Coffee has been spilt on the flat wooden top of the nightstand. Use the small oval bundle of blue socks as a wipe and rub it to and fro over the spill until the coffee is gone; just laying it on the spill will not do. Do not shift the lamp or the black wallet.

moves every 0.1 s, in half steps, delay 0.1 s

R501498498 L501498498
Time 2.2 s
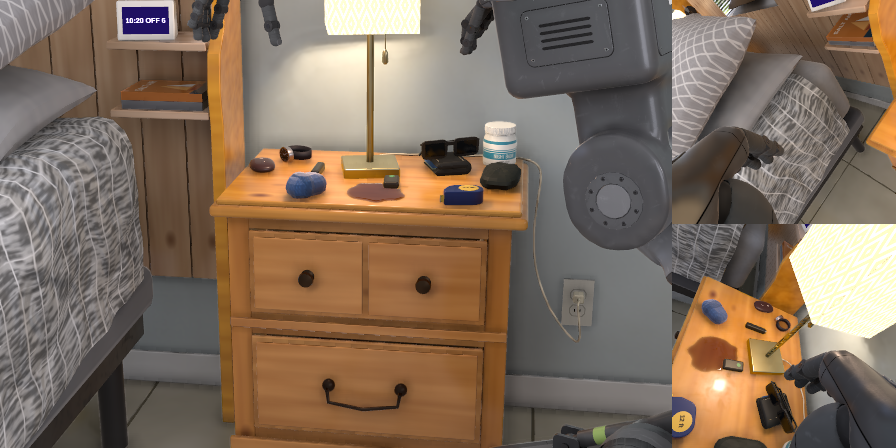C518 R566573720500600500415500553096t515488623i521606624m504606625r487607622l472604602e657547679 L465558663500600500585500448096t515512623i521394624m504394625r487393622l472396602e468510572

R492508498500496500500t500506501i500494501m500494500r500494500l500496502
R480526498500492500500t500511501i500489501m500488500r500488500l500491504
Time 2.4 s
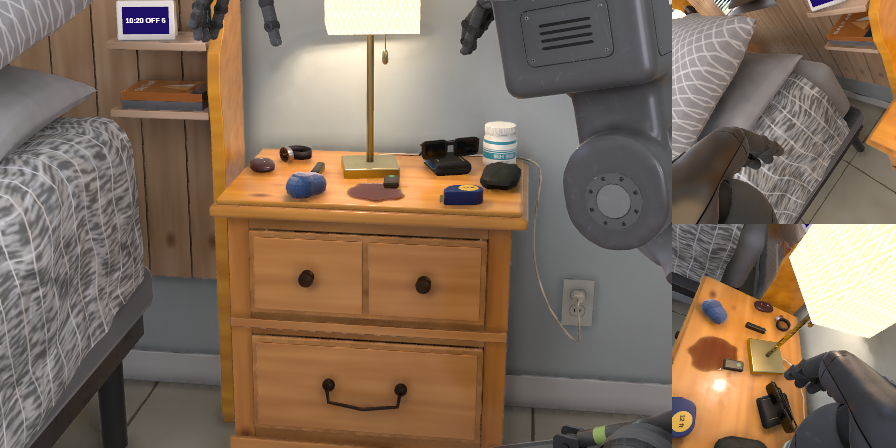C518 R566573720500600500415500552096t515488623i521605624m504606625r487607622l472604602e657547679 L465558663500600500585500448096t515512623i521394624m504394625r487393622l472396602e468510572

R463548499500486500500t500511501i500488501m500488500r500488500
R448568498500482500500t500512500i500488500m500488500r500488500
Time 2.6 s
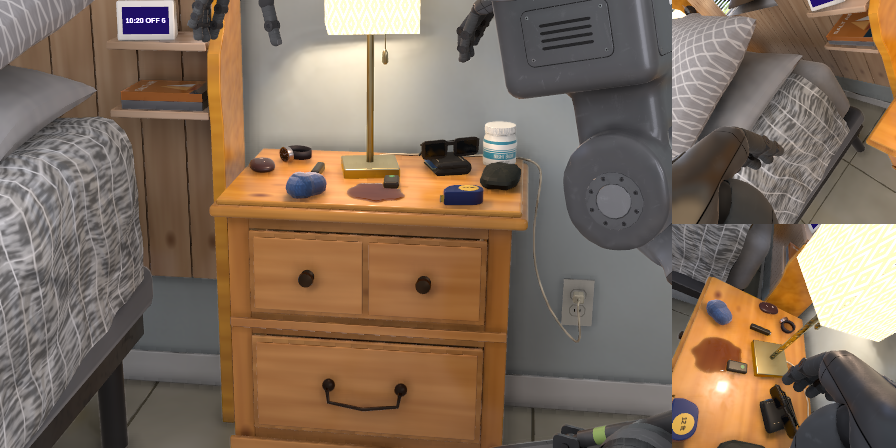C518 R563576720500600500413500549087t515496624i521597626m504598625r487598622l472598605e656546680 L466558663500600500585500448096t515512623i521394624m504394625r487393622l472396602e468510572

R437580499502478501500t500512500i500489500m500488500r500488500l501495503
R435584498502478501500t500512500i500489500m500488500r500488500l501491503
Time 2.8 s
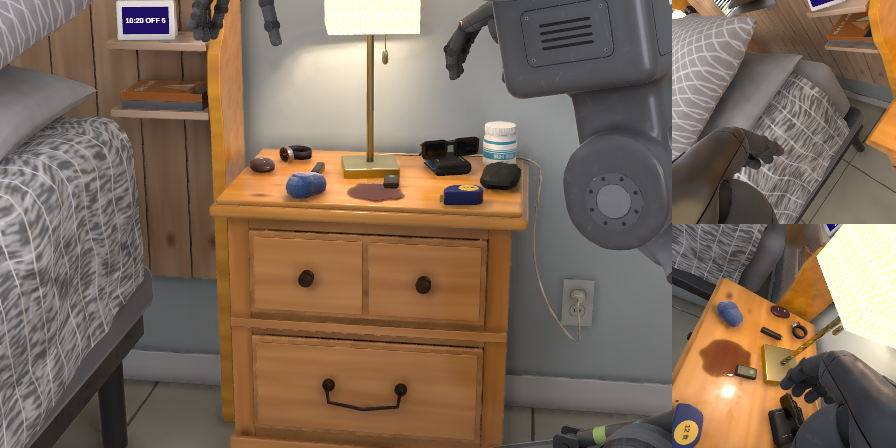C518 R557584720500600499410501543073t515503624i521590626m504591625r488591622l472596606e654544684 L465558663500600500585500448096t515512623i521394624m504394625r487393622l472396602e468510572

R446570497501480503500t500513500i500489500m500488500r500488500l501486503
R461548498501484503500t500511500i500489500m500488500r500489500l500484501e460448546
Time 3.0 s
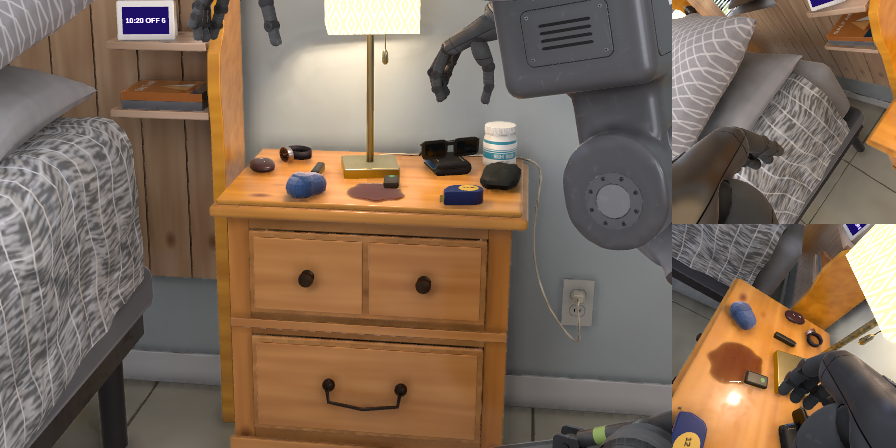C518 R551593720501600500406501535058t515510624i521583626m504583625r488583622l473589609e650540689 L465558663500600500585500448096t515512623i521394624m504394625r487393622l472396602e468510572

R471534499499486502500t500504500i500498500m500499500r500495500l500492500e466438541
R477528501499488502500t501518497i500491499m500495499r500496500l500495500e467460531
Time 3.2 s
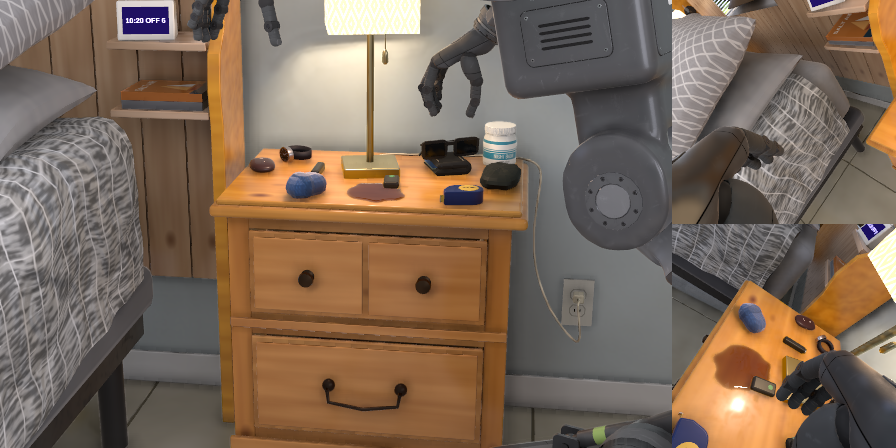C518 R547598720500600500405500530044t515517624i521576626m504576625r488576622l473579609e645535694 L466558663500600500585500448096t515512623i521394624m504394625r487393622l472396602e468510572

R480528502502488501500t500501500i500497500m500498500l500499500e475516511
R468542507502484501500t500503500i500496500m500497500l500498500e473592491
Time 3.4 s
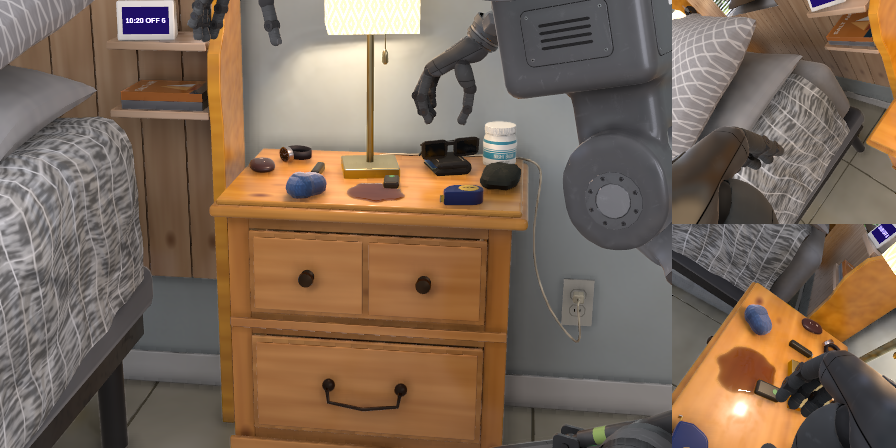C518 R545601720500600500403500526036t515524624i521573625m504576625r488575622l473577609e642529698 L465558663500600500585500448096t515512623i521394624m504394625r487393622l472396602e468510572

R450562511500480500500t499494501i500501500m500499500
R435572519499480502500
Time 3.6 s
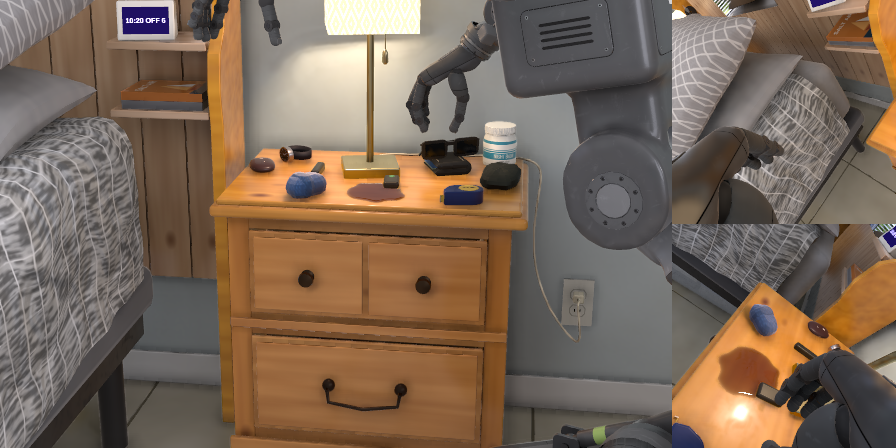C518 R541607721500600500402500520036t515522624i521572625m504574625r488574622l473576609e639537697 L466558663500600500585500448096t515512623i521394624m504394625r487393622l472396602e468510572

R430566528501482503500t500498500
R442552530502486501500
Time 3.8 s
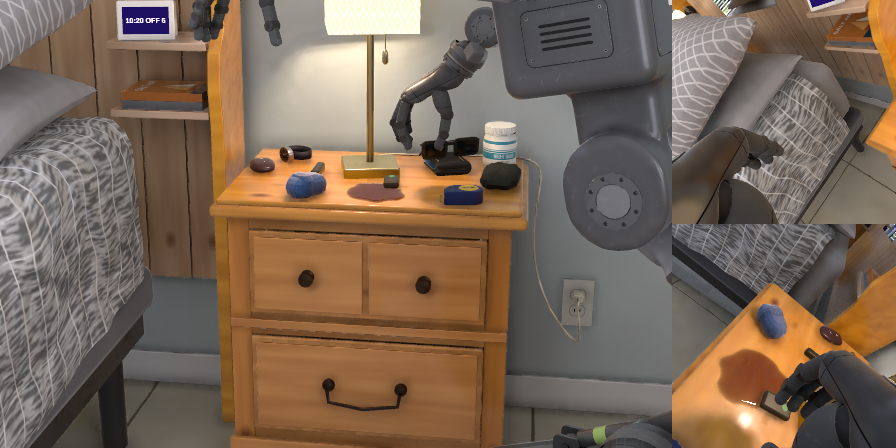C518 R534614724500600499401500513038t515521624i521573625m504574625r488574622l473576609e632551696 L466558663500600500585500448096t515512623i521394624m504394625r487393622l472396602e468510572

R460534527502490501500 L501498496
R480516517502494501500
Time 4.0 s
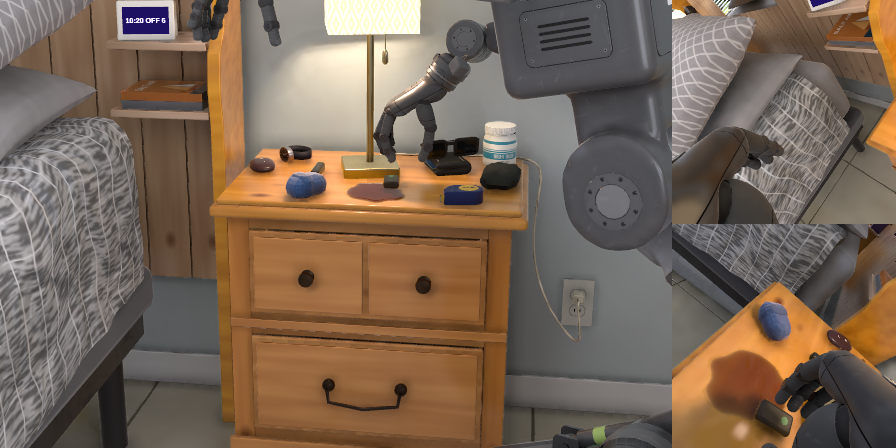C518 R528620727500600500400500508038t515520624i521573625m504574625r488574622l473576609e624559695 L465558663500600500585500448096t515512623i521394624m504394625r487393622l472396602e468510572

R494504504
hold
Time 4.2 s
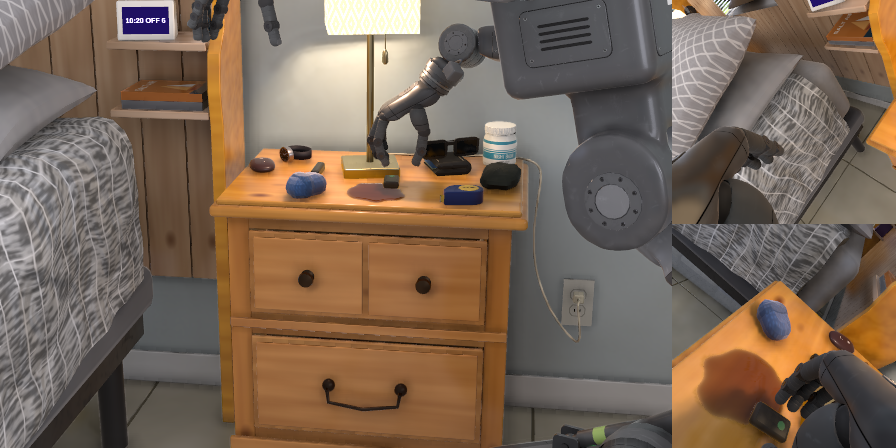C518 R526621729500600500400500506038t515520624i521573625m504574625r488574622l473576609e619561695 L465558663500600500585500448096t515512623i521394624m504394625r487393622l472396602e468510572

R501496498
hold
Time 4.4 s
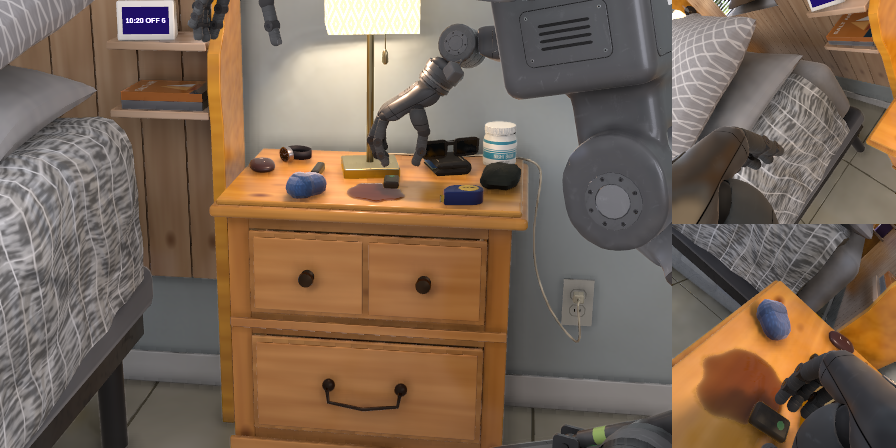C518 R527621729500600500400500506039t515520624i521573625m504574625r488574622l473576609e619561695 L466558663500600500585500448096t515512623i521394624m504394625r487393622l472396602e468510572

hold
hold
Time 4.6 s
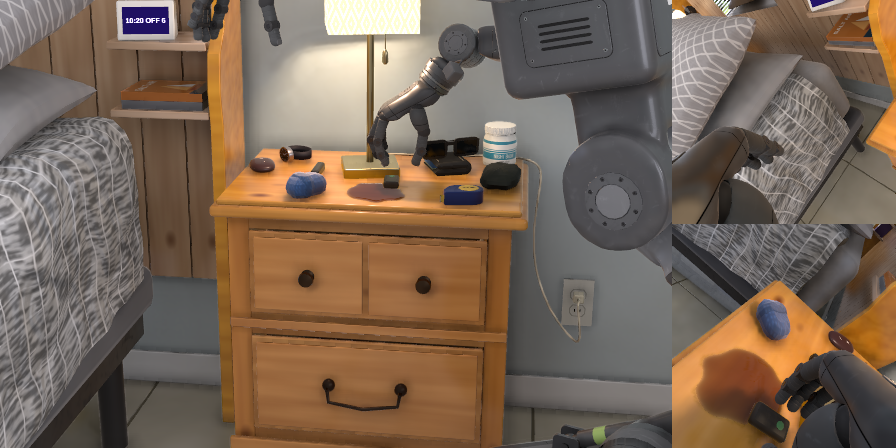C518 R527621729500600500400500506039t515520624i521573625m504574625r488574622l473576609e619561695 L465558663500600500585500448096t515512623i521394624m504394625r487393622l472396602e468510572

R501496498
R501494496
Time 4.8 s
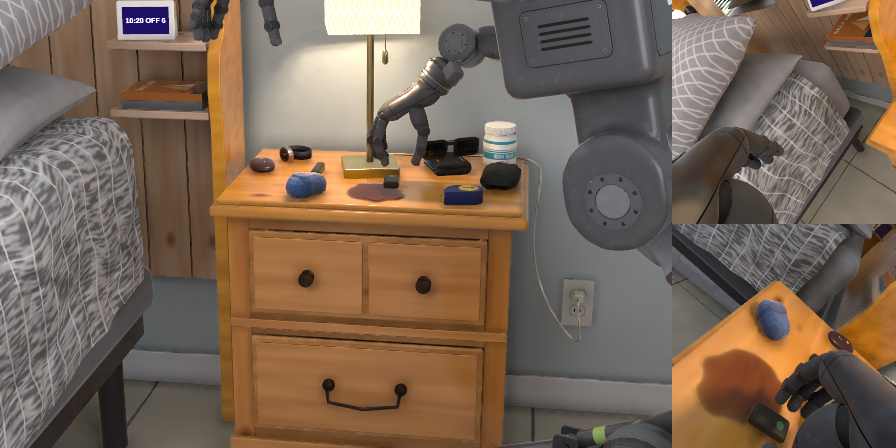C518 R526621729500600500400500506039t515520624i521573625m504574625r488574622l473576609e619561695 L465558663500600500585500448096t515512623i521394624m504394625r487393622l472396602e468510572

hold
hold
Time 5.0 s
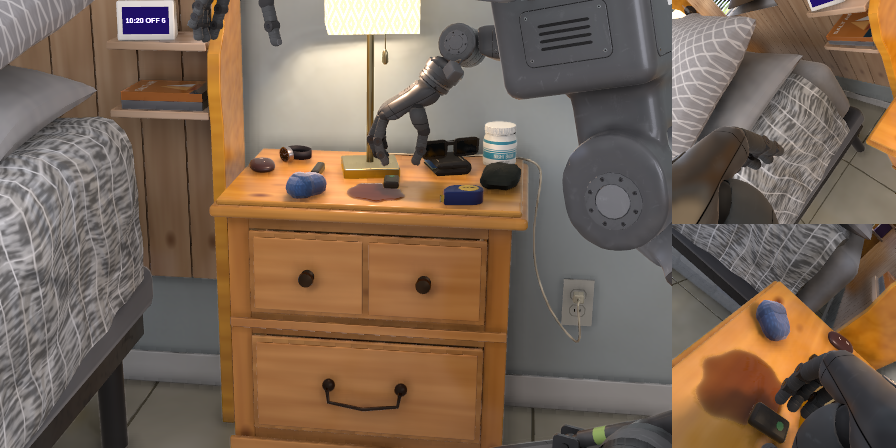C518 R526621729500600500400500506039t515520624i521573625m504574625r488574622l473576609e619561695 L466558663500600500585500448096t515512623i521394624m504394625r487393622l472396602e468510572

hold
R492508499500502500500
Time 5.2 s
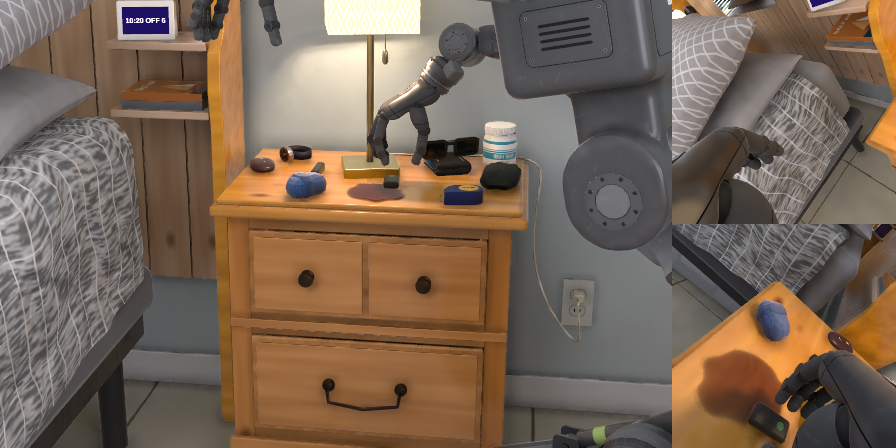C518 R527621729500600500400500506039t515520624i521573625m504574625r488574622l473576609e620561695 L466558663500600500585500448096t515512623i521394624m504394625r487393622l472396602e468510572

R481518500500504500500
R480526498500504500500
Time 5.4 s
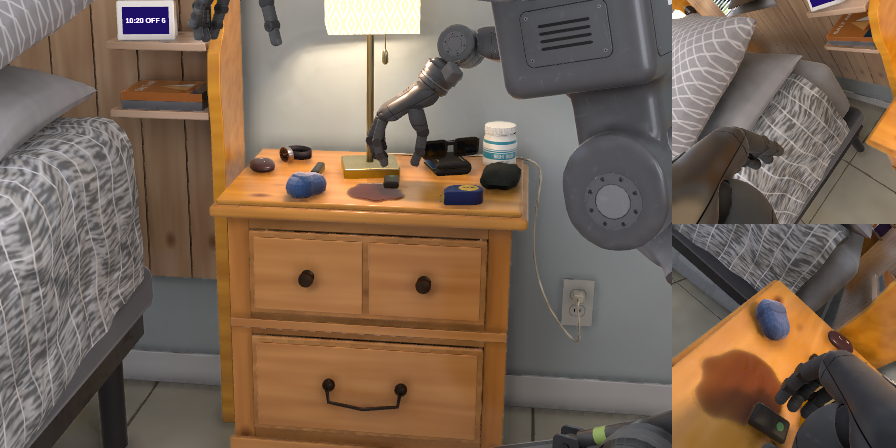C518 R525622729500600500400500507039t515520624i521573625m504574625r488574622l473576609e619561695 L466558663500600500585500448096t515512623i521394624m504394625r487393622l472396602e468510572

R485528500
R492526498
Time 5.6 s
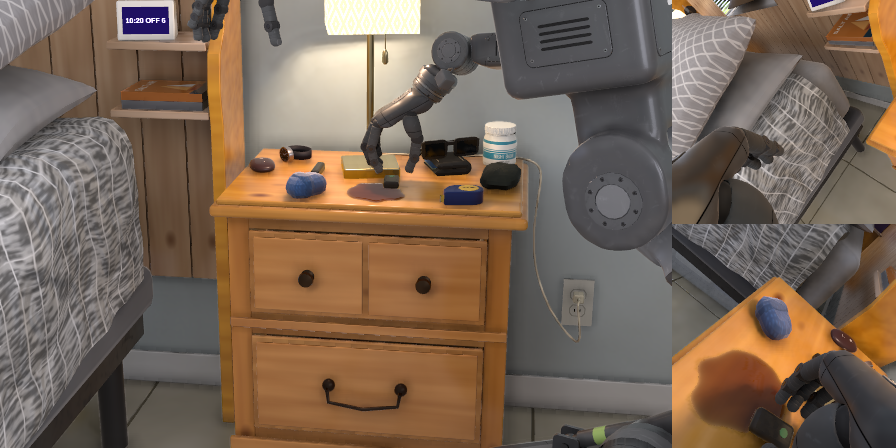C518 R523625729500600500400500508039t515520624i521573625m504574625r488574622l473576609e616563694 L465558663500600500585500448096t515512623i521394624m504394625r487393622l472396602e468510572

R498520499
R501512498
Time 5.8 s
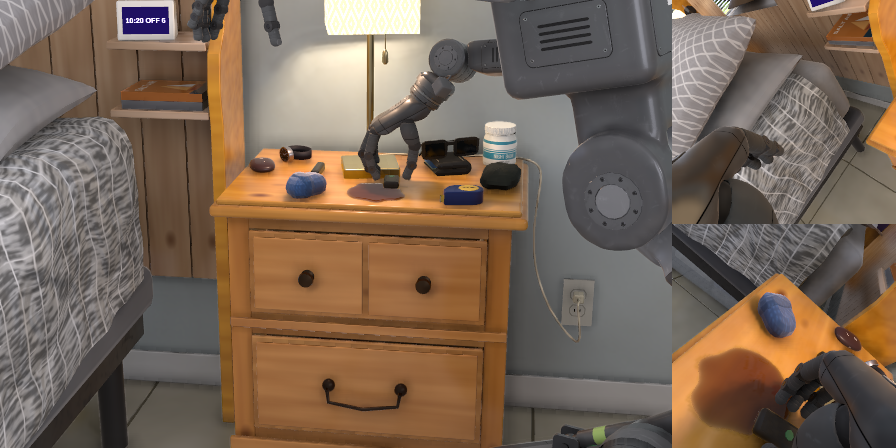C518 R523628729500600500400500508039t515520624i521573625m504574625r488574622l473576609e614565694 L465558663500600500585500448096t515512623i521394624m504394625r487393622l472396602e468510572

hold
hold
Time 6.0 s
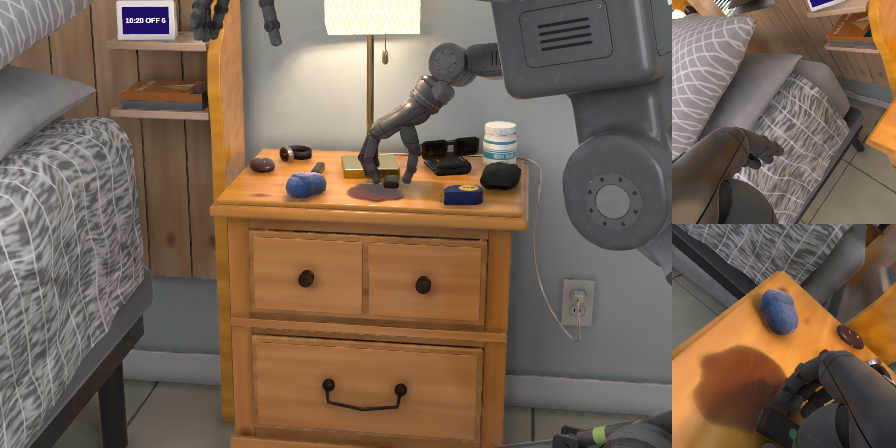C518 R523629729500600500400500508039t515520624i521573625m504574625r488574622l473576609e614566693 L466558663500600500585500448096t515512623i521394624m504394625r487393622l472396602e468510572

hold
R501502498r500497500l500497500
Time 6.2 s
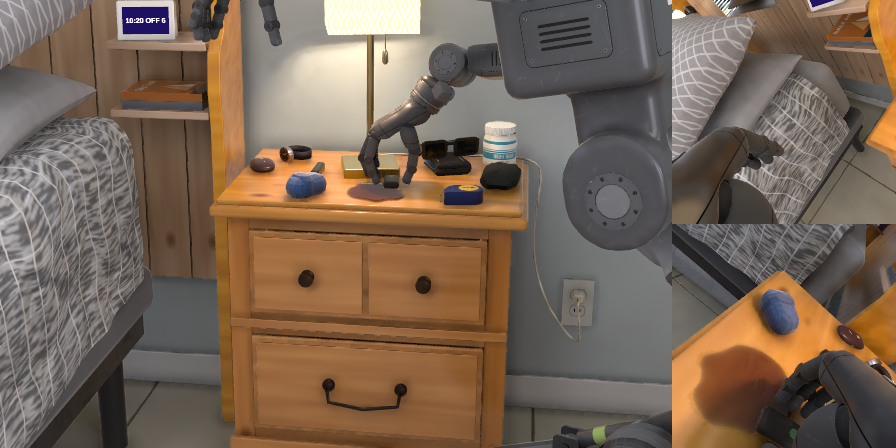C518 R523629729500600500400500508039t515520624i521573625m504574625r488574622l473576609e614566693 L466558663500600500585500448096t515512623i521394624m504394625r487393622l472396602e468510572

R500504500t501508499i500496500m500498500
R501504498t500502500i500498500l500498500
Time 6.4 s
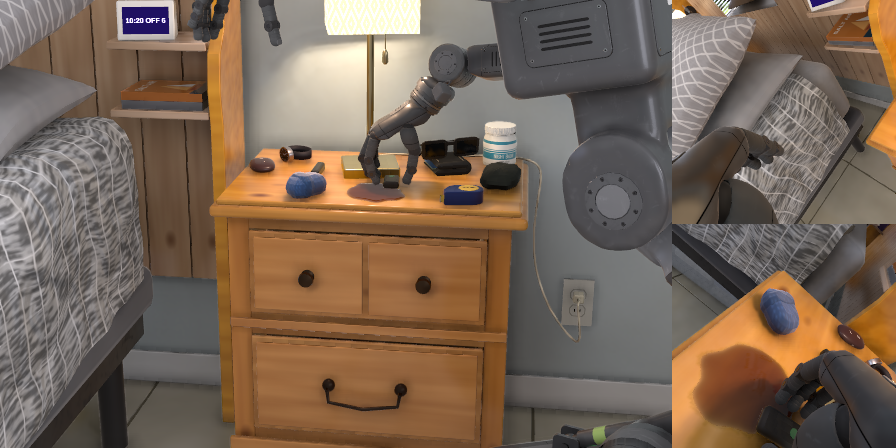C518 R523630729500600500400500508038t515520624i521573625m504574625r488573622l473574609e614566693 L466558663500600500585500448096t515512623i521394624m504394625r487393622l472396602e468510572

Rt500506499i500497500l500499500
Rt501515496i500492498m500495499
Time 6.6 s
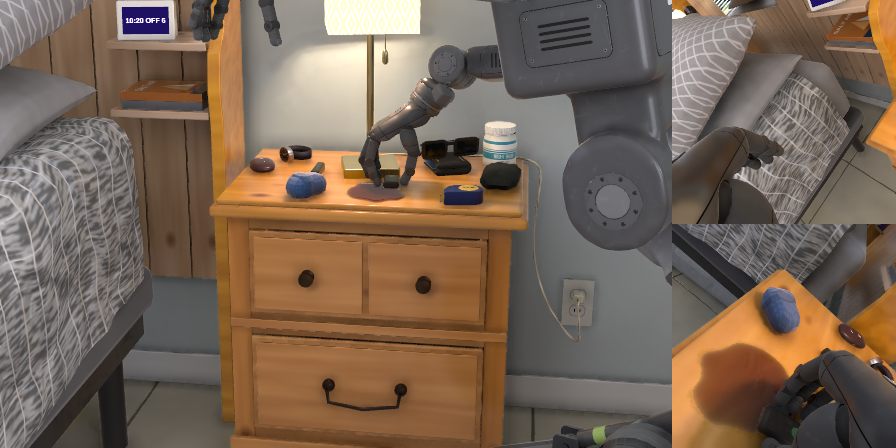C518 R523631729500600500400500508032t515524624i521570625m504572625r488571622l473573609e614566693 L465558663500600500585500448096t515512623i521394624m504394625r487393622l472396602e468510572

Rt500501500i500499500m500500501
Rt500506499i500496499m500498500r500495500l500495500
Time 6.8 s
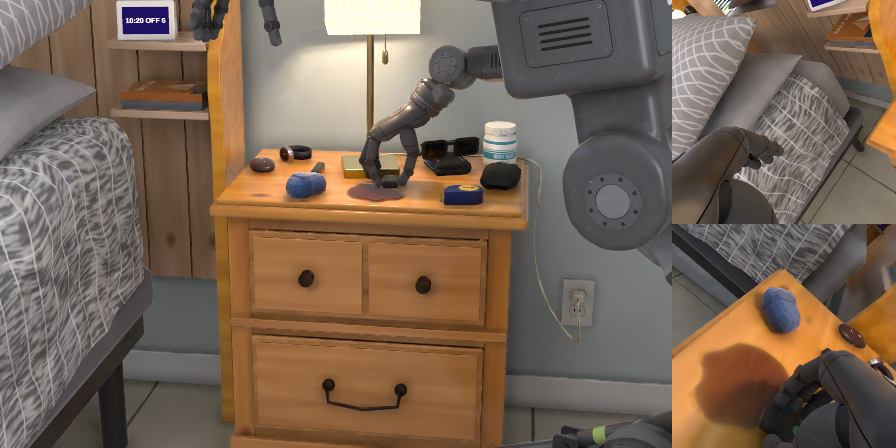C518 R523631729500600500400500508025t515529623i521569625m504570625r488571622l472573609e614566693 L466558663500600500585500448096t515512623i521394624m504394625r487393622l472396602e468510572

Rt500493502i500502501m500500501r500499500l500500499
Rt500493502r500501500l500501500
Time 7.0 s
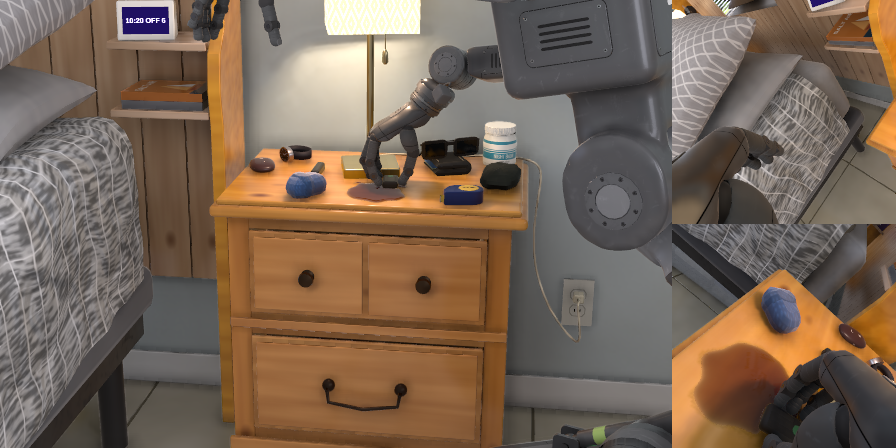C518 R523631729500600500400500508027t515528623i521569625m504570625r488569622l472571609e614566693 L466558663500600500585500448096t515512623i521394624m504394625r487393622l472396602e468510572

Rt500495501m500498500r500499500l500497500
Rt500499500m500494500r500499500
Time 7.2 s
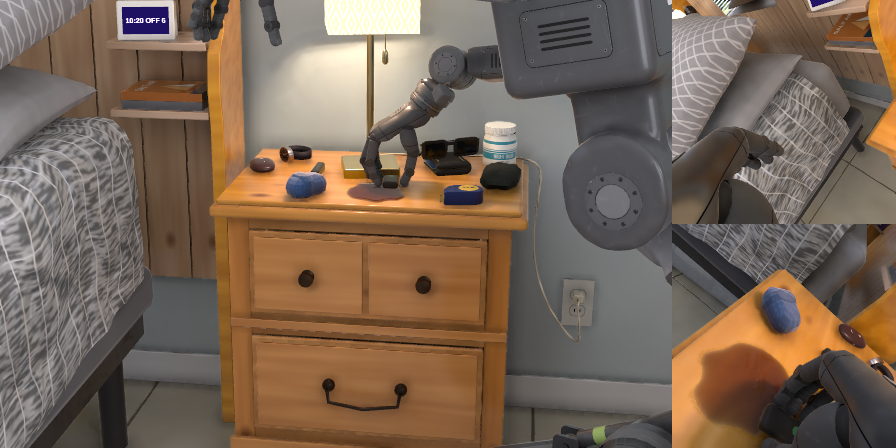C518 R523631729500600500400500508033t515523625i521570626m504570626r488570622l472572609e614566693 L466558663500600500585500448096t515512623i521394624m504394625r487393622l472396602e468510572

Rr500499500l500495500
Rt500501500m500494500l500495500
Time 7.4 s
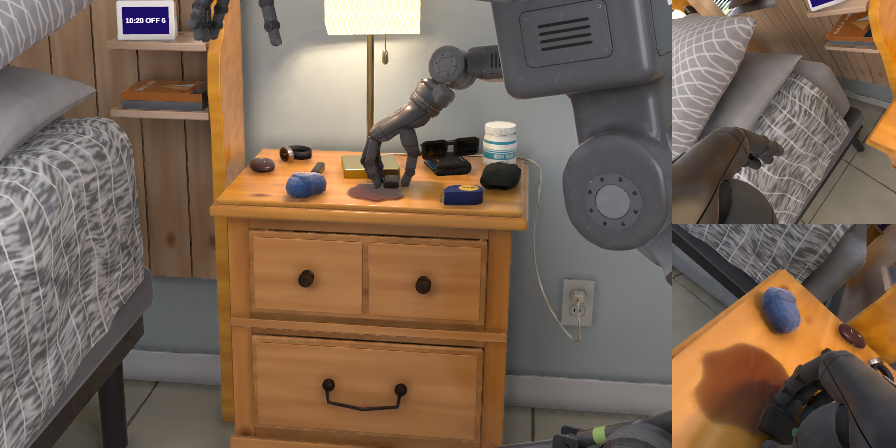C518 R523631729500600500400500508031t515523625i521571626m504567626r488569622l472568609e614566693 L466558663500600500585500448096t515512623i521394624m504394625r487393622l472396602e468510572

Rm500494500l500495500
Rt500501500i500498500m500499500r500499500
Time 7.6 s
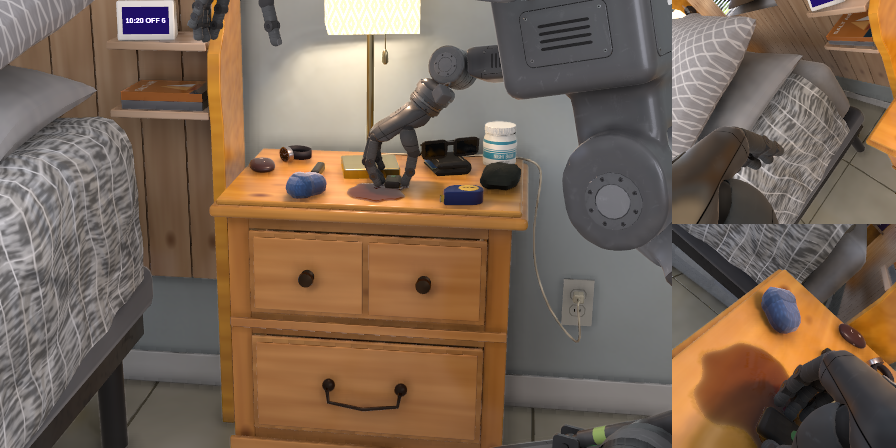C518 R523631729500600500400500508030t515523625i521571626m504564626r488569622l472565609e614566693 L466558663500600500585500448096t515512623i521394624m504394625r487393622l472396602e468510572

Rt500507499i500495499m500499499
Rt501513497i500493498m500499498r500498499
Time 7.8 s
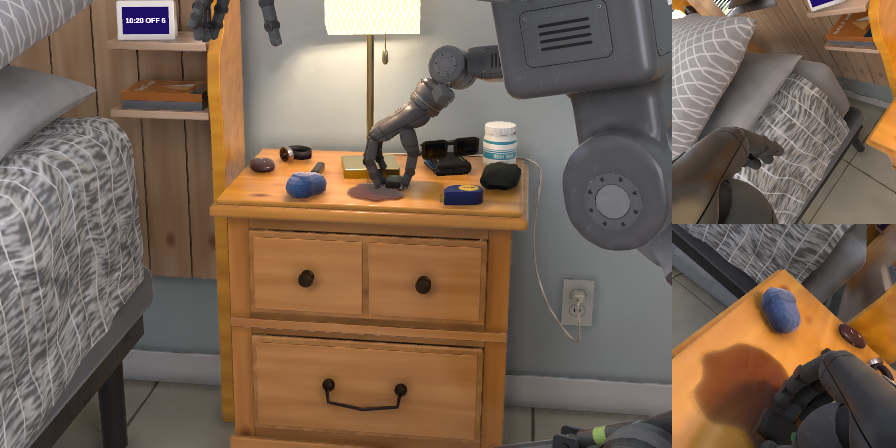C518 R523630729500600500400500508029t515522625i521570626m504563626r488569622l472563609e614566693 L466558663500600500585500448096t515512623i521394624m504394625r487393622l472396602e468510572

R503496499t501516496i500492498m500496498r500498499
R506486500t500513497m500494498
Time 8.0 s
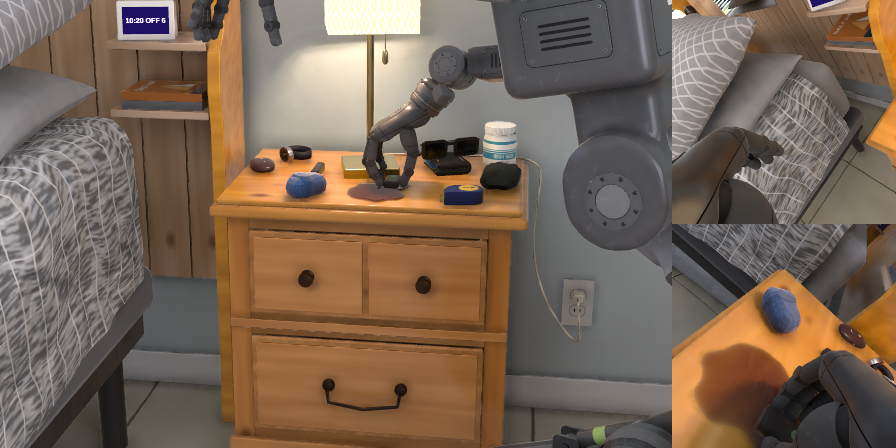C518 R523631729500600500400500508025t516526624i521566625m504565626r488567621l472563609e614566693 L466558663500600500585500448096t515512623i521394624m504394625r487393622l472396602e468510572

R513476498i499493498m500492497l500499500
R526480498
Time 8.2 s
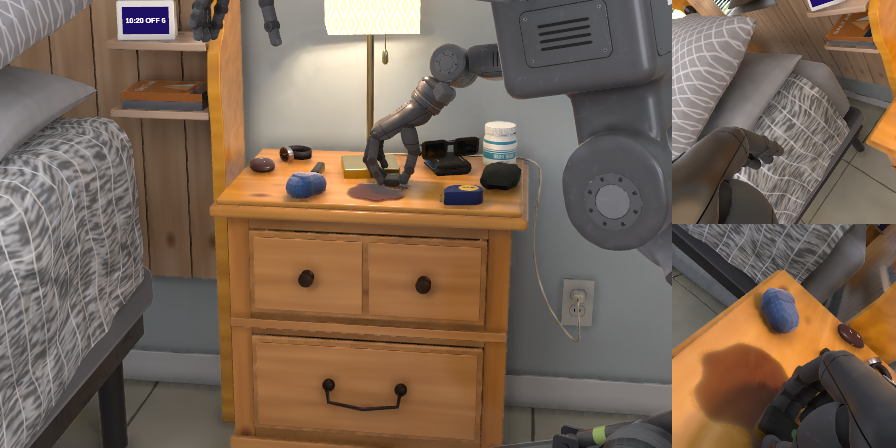C518 R523629729500600500400500508024t516527624i521566625m504565626r488567621l472562609e614566693 L465558663500600500585500448096t515512623i521394624m504394625r487393622l472396602e468510572

R536492499
R540500500i500494499m501493498
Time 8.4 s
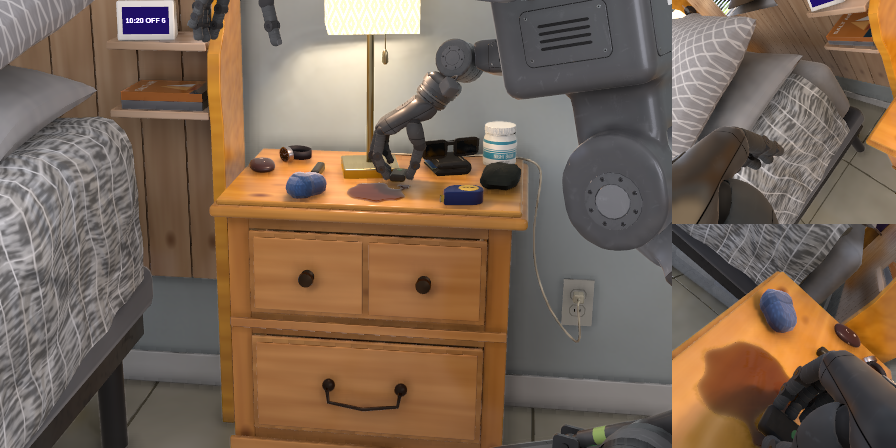C518 R527628729500600500400500508024t516527624i521566625m503564625r488566621l472562609e617564693 L466558663500600500585500448096t515512623i521394624m504394625r487393622l472396602e468510572

R538502500
R528510498
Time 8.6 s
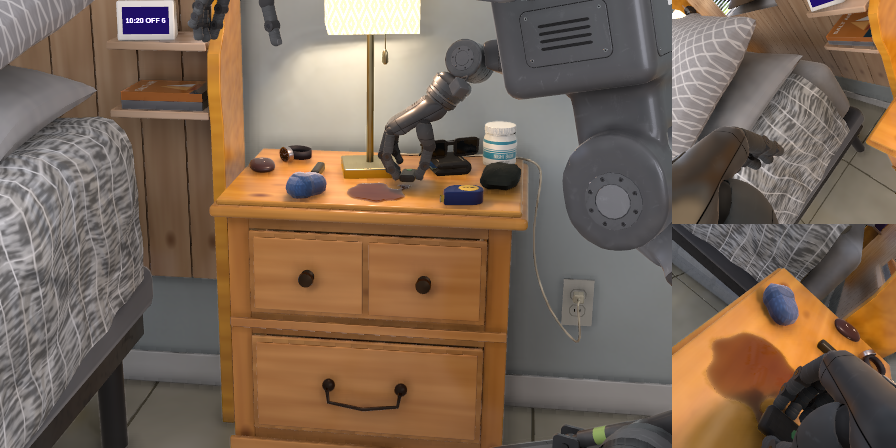C518 R531628729500600500400500508024t516527624i521566625m504564626r488566621l472562609e621563693 L466558663500600500585500448096t515512623i521394624m504394625r487393622l472396602e468510572

R513514498
R504512499
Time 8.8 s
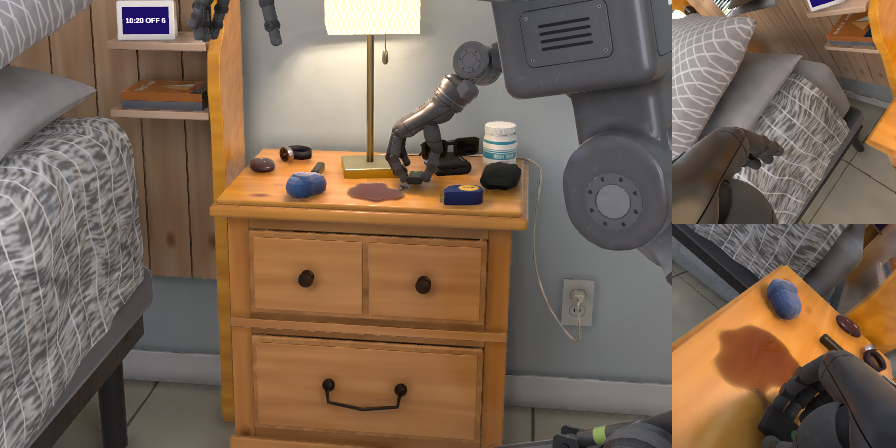C518 R533629729500600500400500508024t516526624i521566625m504564626r488566621l472562609e623562693 L466558663500600500585500448096t515512623i521394624m504394625r487393622l472396602e468510572

hold
hold
